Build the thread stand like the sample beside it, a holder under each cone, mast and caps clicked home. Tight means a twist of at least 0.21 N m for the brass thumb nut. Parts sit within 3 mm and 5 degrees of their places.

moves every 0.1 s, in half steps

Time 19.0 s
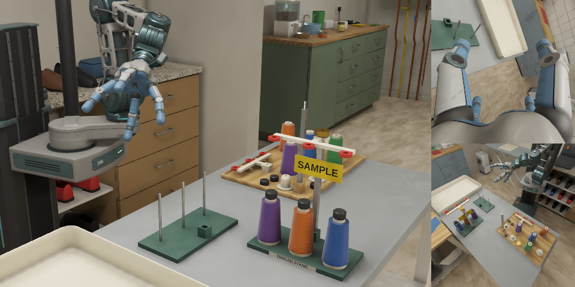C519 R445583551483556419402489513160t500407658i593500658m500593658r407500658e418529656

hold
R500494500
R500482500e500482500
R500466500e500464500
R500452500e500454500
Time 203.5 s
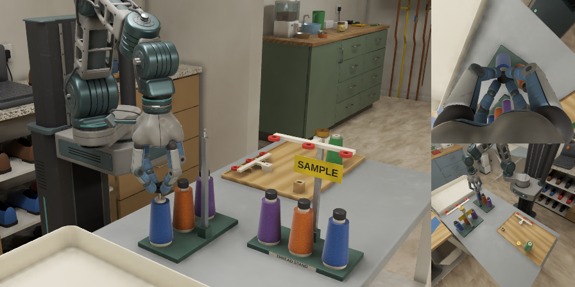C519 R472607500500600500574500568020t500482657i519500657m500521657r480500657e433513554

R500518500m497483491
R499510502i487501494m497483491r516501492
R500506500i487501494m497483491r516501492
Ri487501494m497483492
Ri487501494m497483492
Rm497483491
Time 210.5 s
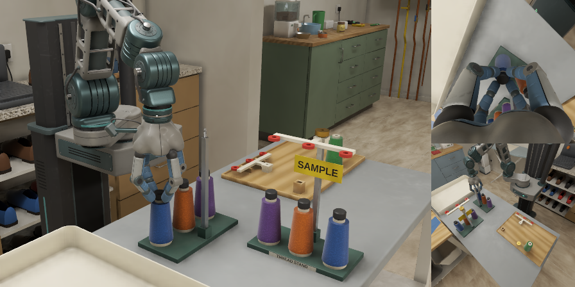C519 R472612500500600500574500568023t500479658i521500657m500521657r477500657e435514553

Rt500499500i495500500m500496500r504500500
Rt500502499i499500500m500499500r501500500
Rt500511496i488500494m500488494r511500495
Rt500519491i477500486m500477487r523500487
Rt500520489i473500483m500473483r527500484
Rt500519490m500474484
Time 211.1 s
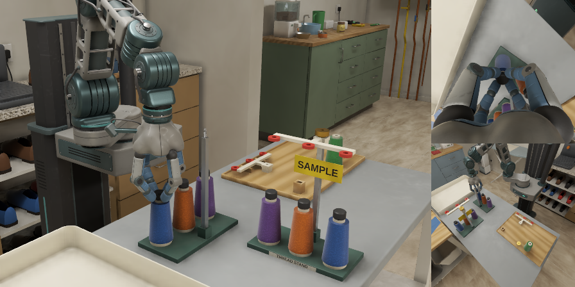C519 R471612500500600500574500568019t500481657i518500657m500519657r479500657e435514553

Rt500520489i472500483m500471482r528500483
Rt500521488i471500481m500470480r530500481
hold
Rm500470481
R502496501
R502494501
hold
R502492501
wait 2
Rt500511495i484500492m500484492r516500492
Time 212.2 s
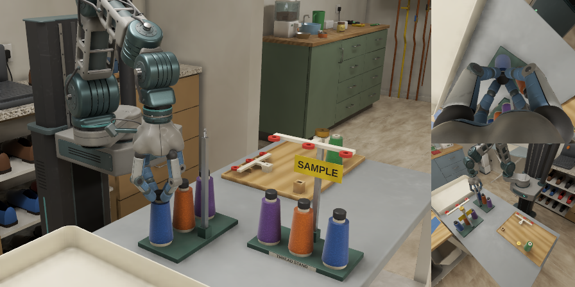C519 R471612500499600500574500568019t500481657i518500657m500519657r480500656e435514553

Rt500500501i499500500m500501500r499500500
Rt500498500i502500500m500502500r498500500
Rt500496500i504500500m500504500r496500500
R500498500t500492499i509500499m500509500r492500500
Rt500491499i510500499
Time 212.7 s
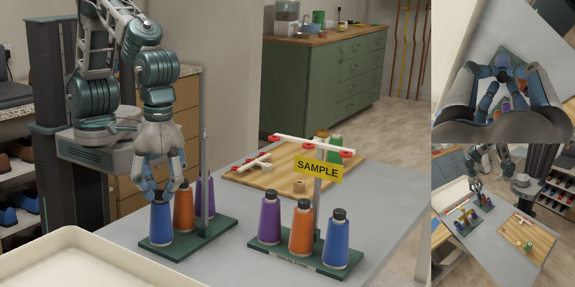C519 R472611500500600500574500568033t500473657i525500657m500525657r473500657e435514553

Rt500494500i507500500r495500500
Rt500498500
hold
hold
R500478500
R500452500
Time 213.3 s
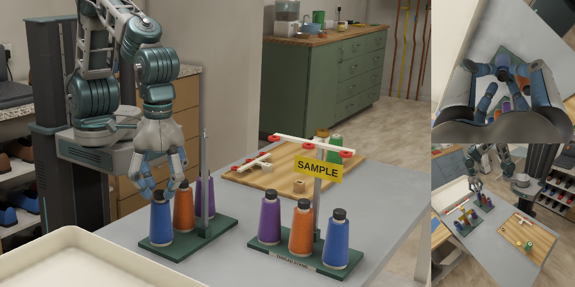C519 R472608500500600500574500568041t500469657i530500657m500530657r470500657e434514554

R500428500
R500414500
R502408501
R502410501
R500426500
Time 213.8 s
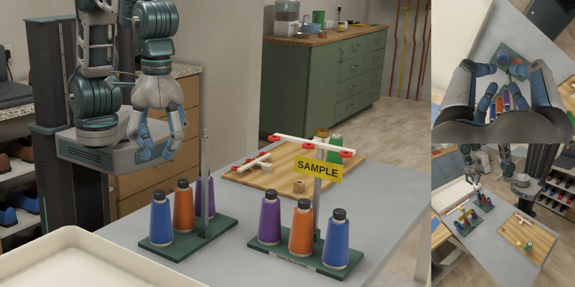C519 R472588500500600500574500567041t500469657i530500657m500530657r470500657e432512559

R500446500
R500470500
R500486500
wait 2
R500500500
hold
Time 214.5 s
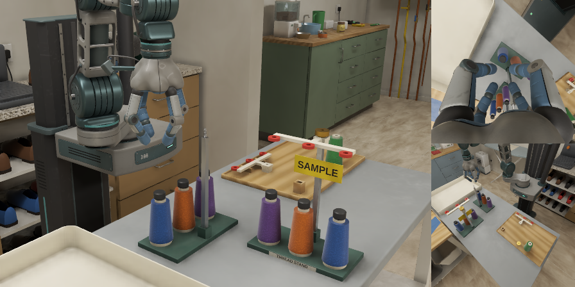C519 R472580500500600500574500568041t500469657i530500657m500530657r470500657e432511560

Ri501500501m500501500r499500501
Rt500491503i514500504m500510503r486500505
Rt500471506i546500504m500530506r454500505
Rt500451503i575500492m500550503r425500492
Rt500450497i577500479m500553497r423500478
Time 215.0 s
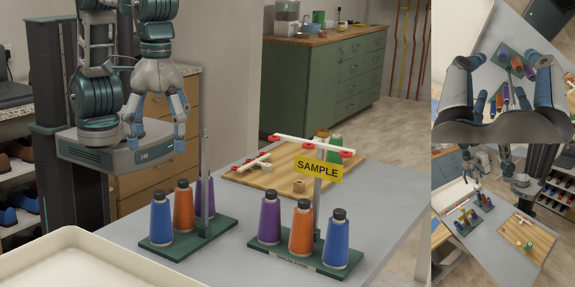C519 R472580500500600500574500568114t500432663i584500660m500565663r416500661e432511560

Rt500465494m500538494
hold
Ri510500492r490500492
Ri505500495r495500495
R503498503501500498500t500506500m500495500
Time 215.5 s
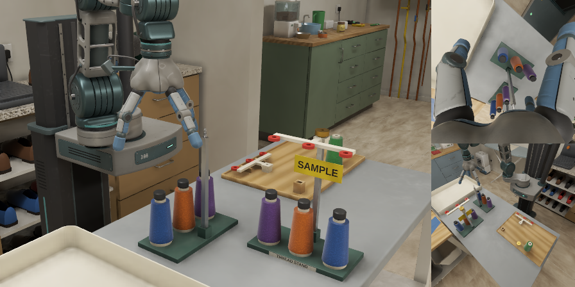C519 R472580500500600500574500568160t500407657i623500639m500593658r377500639e432511560

R518492515498500493500t500513500m500488500
R533484531495498485500t500512500
R552474549491498478500t500512500m500490500r499500500
R565468562489498471500t500512500m500490499
R573464569488496468500t500512500m500489500e460496551
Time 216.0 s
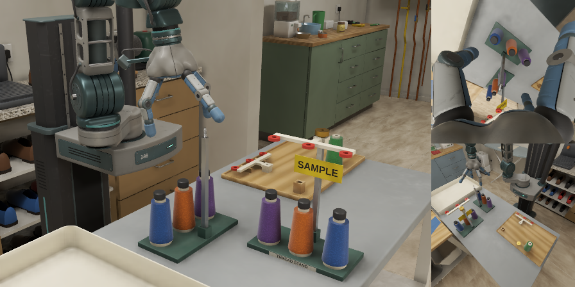C519 R482575509514599494573493569134t500425658i624500638m500578658r375500638e427510568

R578464573487496465500t500512500m500489500e457498548
R578464573487496465500t500512500m500489500
R579464574487496465500t500512500m500489500
R580464572487496465500t500512500m500489500
R578464573488496468500t500512500m500489500
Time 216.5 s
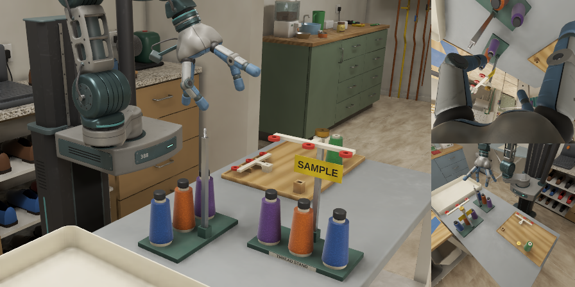C519 R506564530546587482566480573095t500446658i624500638m500560658r376500638e416511580

R574472576491496471500t500512500m500489500
R570480581497494473500t500512500m500488500
R563492589505492481500t500512500m500488500
R555502593511492487500t500512500m500487500
R550518595514492497500t500505500m500487500
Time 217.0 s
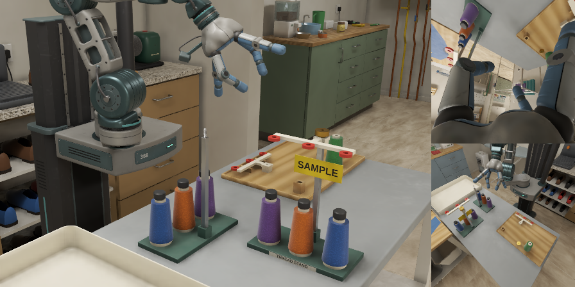C519 R523561553562578487557467575059t500465658i624500638m500543658r376500638e413516580

R543532597516490504500t500506500m500487500
R538546593512492513500t500507498i499500500m500491497r501500501e545492470
R532558586506494524500t500503500i500500499m500495500r501500500
R529568583502494530500t500506498i499500501m500490497r501500501
R528574581499494532500t500511496i497500503m500481493r505500504
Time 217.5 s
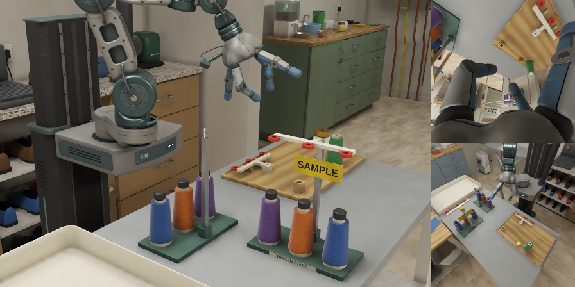C519 R531574575549587496558470576041t500470657i623500638m500531657r377500639e427514574

R524576579498494533500t500498501i501500500m500501501r499500499
R525576577500494534500t500494502
R527576578500496536500
R527574578500496534500
R525574577501494532500
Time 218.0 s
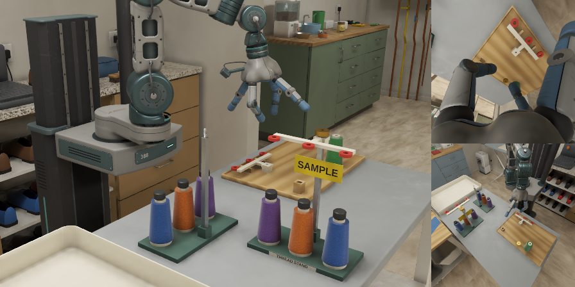C519 R538596598517599497561492579043t500469657i624500638m500531658r376500638e457510581

R522570568500496530500
R515562546501498522500
R507552526500498511500
R501532509
R499516502
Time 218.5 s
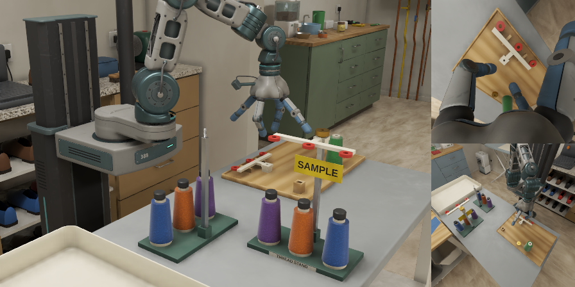C519 R540610607503600497559501580043t500469657i624500638m500531658r376500638e476512590

hold
hold
hold
hold
R501522498
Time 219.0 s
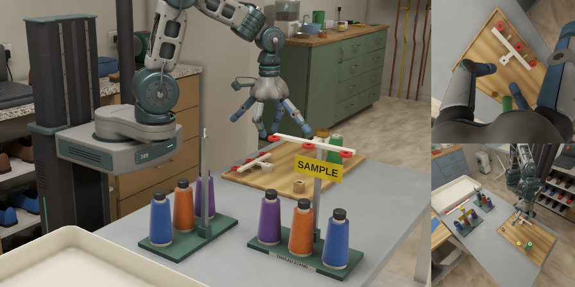C519 R540610607504600497559500580044t500469657i624500638m500531658r376500638e476512590

R501546498
R501568498
R500578500
R498576499
R500566500
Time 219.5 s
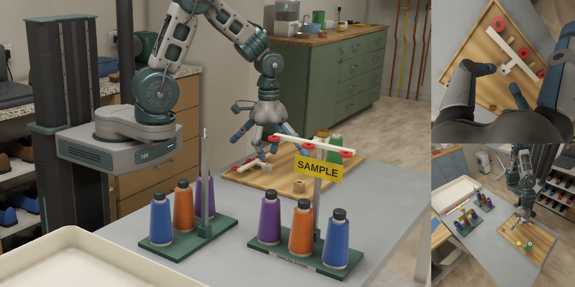C519 R540629607503600497560501580044t500469657i624500638m500531658r376500638e485515592

R500550500
R499538502
R497524501
R500512500
R500504500
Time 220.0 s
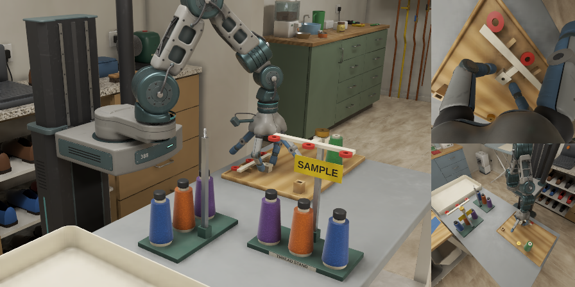C519 R540636607504600497559500580044t500469657i624500638m500531658r376500638e491518594

hold
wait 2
Rt500505500m500494500
hold
Rt500505500
Rt500505500m500494500
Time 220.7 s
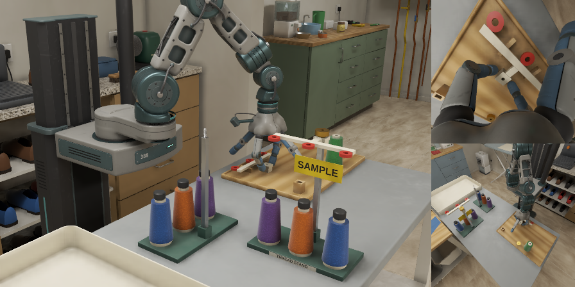C519 R540636607504600497559500580034t500473657i624500638m500526658r376500638e491518594

Rt500505500m500494500
Rt500505500m500494500
Rt500505500m500494500
Rt500502500m500499500
Rt500507496i498500501m500488494r502500502
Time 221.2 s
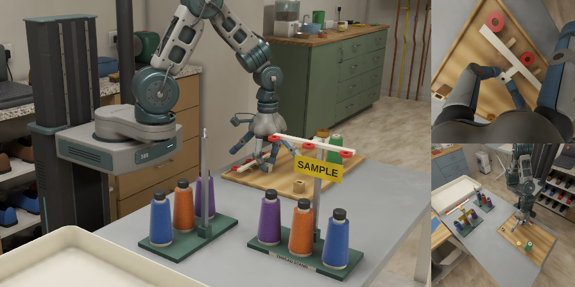C519 R540636607504600497559500580023t500479658i624500638m500521659r376500638e491518594

Rt500513492i495500504m500477487r505500505
Rt500519489i493500506m500470481r507500506
Rt500518490i493500505r507500506
Rt500517491i493500505r507500505
Ri493500505r507500505
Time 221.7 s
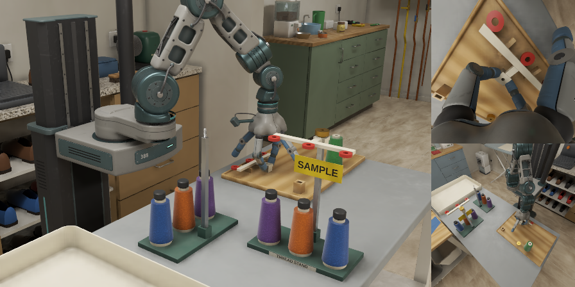C519 R540636607504600497559500580019t500480656i615500645m500519657r385500646e491518594

Ri493500505r507500505
Ri493500505r507500505
Ri493500504r507500505
R500486500i493500504r507500504
R500464500i492500504
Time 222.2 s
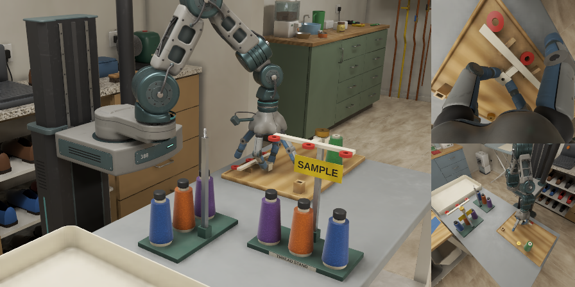C519 R540636607504600497559500580019t500480656i606500651m500519657r394500652e490518594

R500436496501500498500
R499412491501500496500i495500503r504500502
R499400480501500492500i496500502r505500502
R496398464499500487500
R495404449499500480500
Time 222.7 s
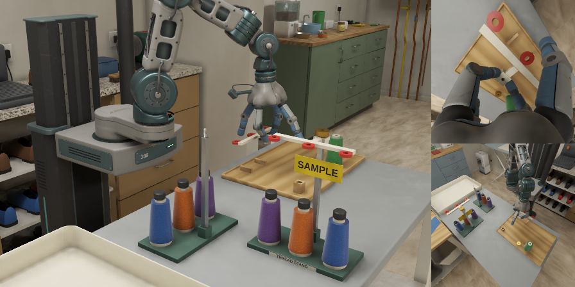C519 R540613603510599497559496580019t500480656i598500655m500519657r401500655e473511588

R493410438499500474500
R493412431500500472500
R492414429498500471500
R495416428498500471500
R495416428498500470500
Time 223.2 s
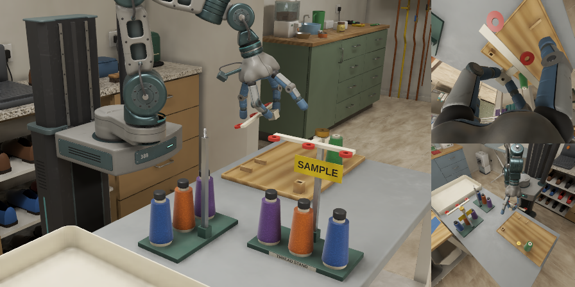C519 R539587583538593497556480581019t500480656i598500655m500519657r402500655e447510578

R492418424498500471500
R488422421496500475500e428506486
R487428419493502478500
R483434413492502482500
R478442409488504487500
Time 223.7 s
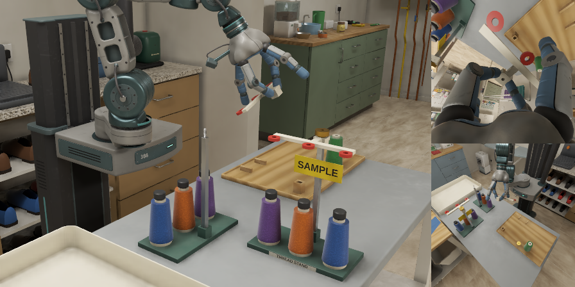C519 R536569563555583493551473582019t500480656i598500655m500519657r402500655e429512575

R475452406486504491500
R472462402482506496500
R466470400480508501500
R464476400479508505500
R461484398479508510500
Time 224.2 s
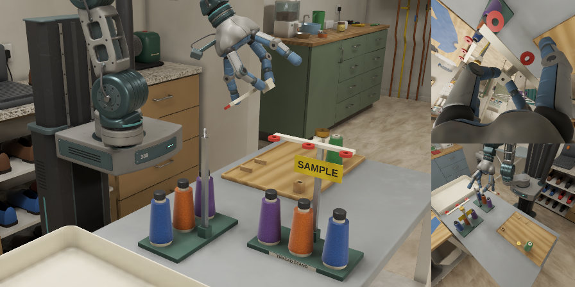C519 R528559537556580477555485582019t500480656i598500655m500519657r402500655e424512578

R458490399482508515500
R453496402485508518500
R450502409492508523500
R448508421502506530500
R453512442514504533500
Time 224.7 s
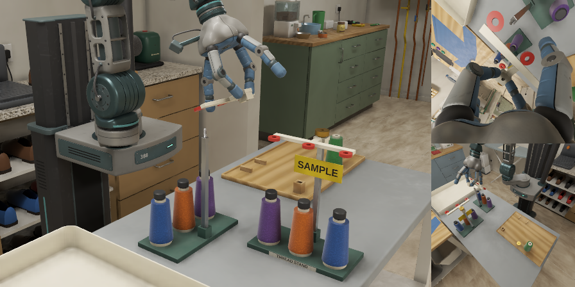C519 R514559510536588468560504580019t500480656i598500655m500519657r402500655e432510575

R460516464521502531500
R465518481523500530500
R469520491526500529500
R474522495526500527500
R474520495526500527500
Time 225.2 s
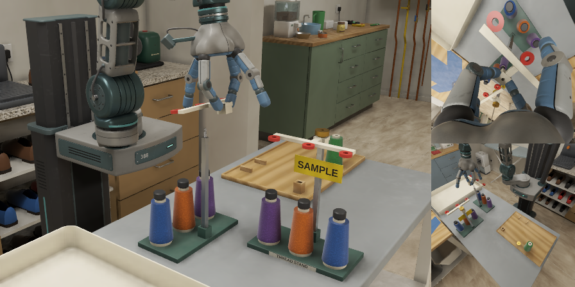C519 R504564507511599489559502580019t500480656i598500655m500519657r402500655e444511564

R476520495521500523500e531514452
R482522496517500517500e528510470
R488520498511502510500e521506484
R497514501e504506489
R499506502e493506489
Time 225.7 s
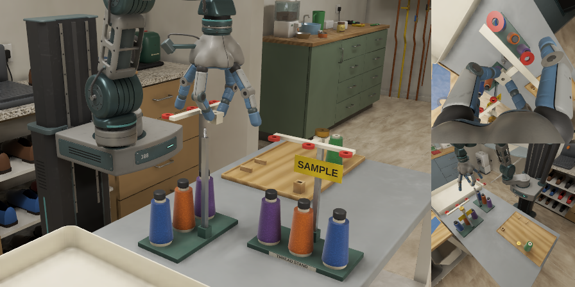C519 R501569507500600500560500580019t500480656i598500655m500519657r402500655e450513557

R497502501e495504492
Re501504496
Rt500516492m500471481r501500501
hold
R498500499
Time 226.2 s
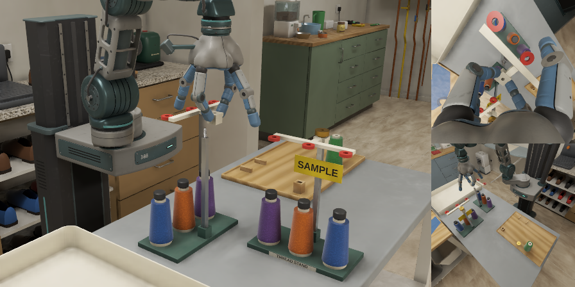C519 R501569507500600500560500580019t500480656i598500655m500519657r403500656e449514556

hold
hold
R482504498e483506494
R467512496e462512486
R469520497
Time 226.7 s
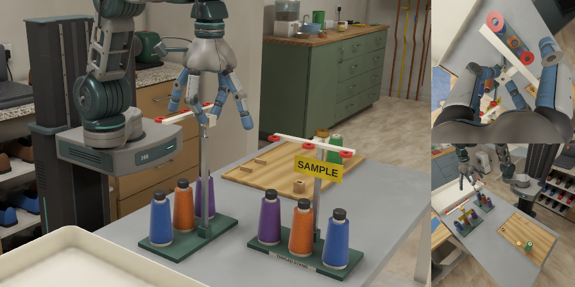C519 R496571506500600500560500580019t500480656i598500655m500519657r403500656e445515555

R487528500
R501528503
R502520501
R498512499
R499508502500498500500
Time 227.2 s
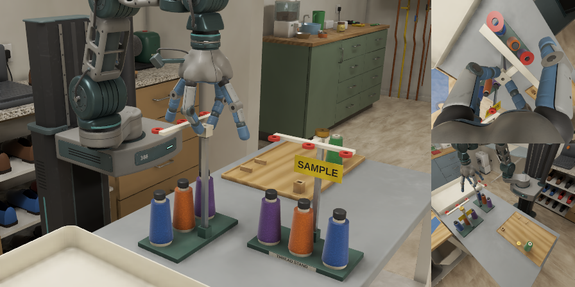C519 R496576506500600500560500580019t500480656i598500655m500519657r403500656e443515555

Re504548484
Re504548482
Re504548482
Re504548482
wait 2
R500506500
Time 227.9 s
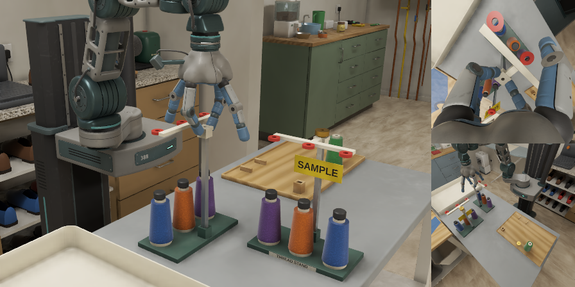C519 R496577506500600500559500580019t500480656i598500655m500519657r403500656e442515555

R500510500
R500508500
R500504500
R500502500
hold
hold
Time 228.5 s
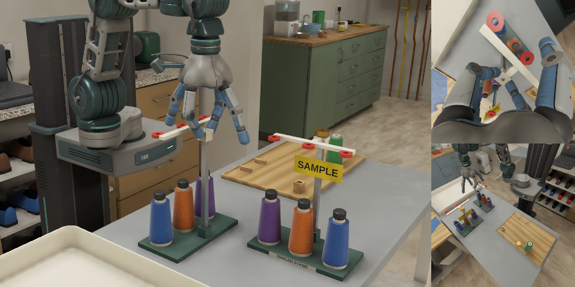C519 R496578506500600500559500581019t500480656i598500655m500519657r403500656e442515555

R500508500
R500516500
R500514500
R500508500
R500504500
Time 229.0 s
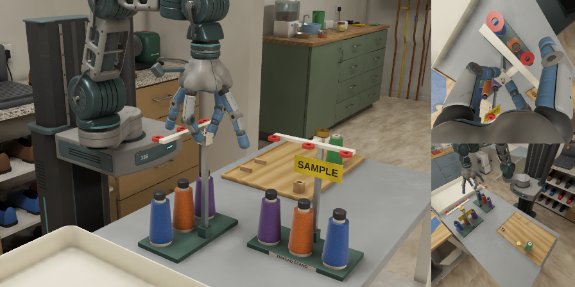C519 R496581506500600500559500580019t500480656i598500655m500519657r403500656e442515555

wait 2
Rt500509496m500485492
Rt500501500m500501500
Rt500498500m500502500
Rt500496500m500503500
Rt500491500i508500496m500509500r492500496
Rt500490501i514500492m500510500r485500491
Rt500494501i519500488m500507500r483500490
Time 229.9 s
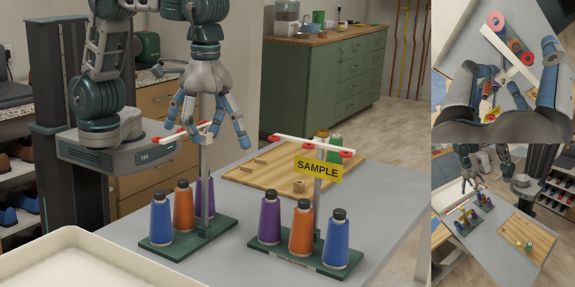C519 R496581506500600500559500580033t500473657i601500654m500526657r399500655e442515555

Rr486500490
Ri509500493r487500490
Ri506500496r490500492
Ri504500497
Ri503500498
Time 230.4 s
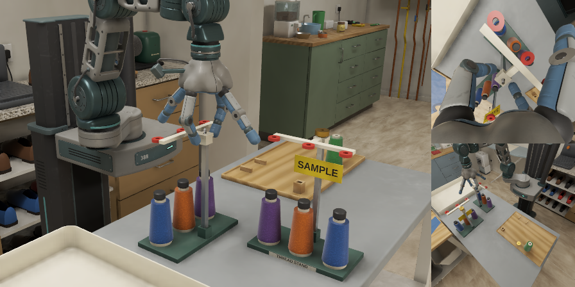C519 R496581506500600500559500580042t500469657i620500641m500530657r377500639e442515555

Ri504500497r499500499
R500490500
R500472500
R504454506499498497500i501500499
R509446516494496493500
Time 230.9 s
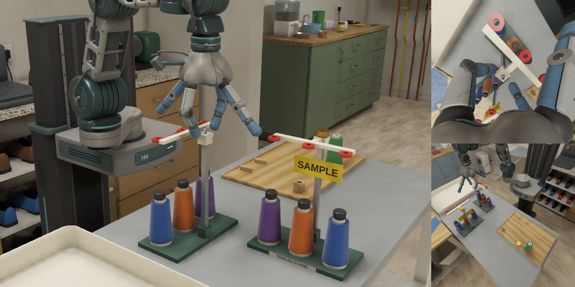C519 R496576507501600500559499581042t500469657i624500638m500530657r376500638e442515555

R513452522491494490500
R513470524493494491500
R508488518494496493500
R505496510497498497500
R504498506499498497500
